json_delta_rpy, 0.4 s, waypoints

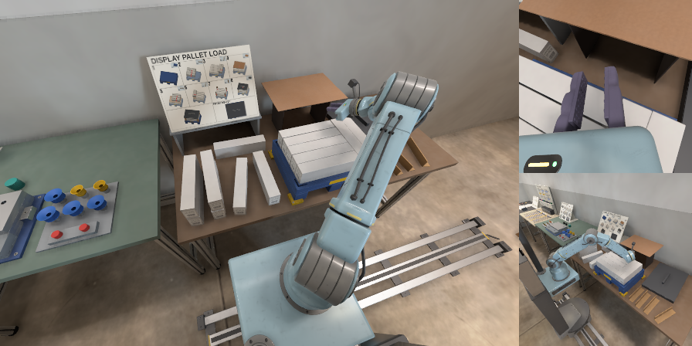R 639 -365 256, 81 43 -40, 50 -86 9, 22. Base. Camera 11 163 771, 57 -17 -80, -29 -96 0

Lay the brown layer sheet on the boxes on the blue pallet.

{"arm": {"position": {"x": 18.1, "y": 18.9, "z": -7.1}, "rotation": {"roll": 37.3, "pitch": 11.8, "yaw": -18.5}}, "base": {"forward": 0.0, "left": -0.2, "turn_left": 0.0}}
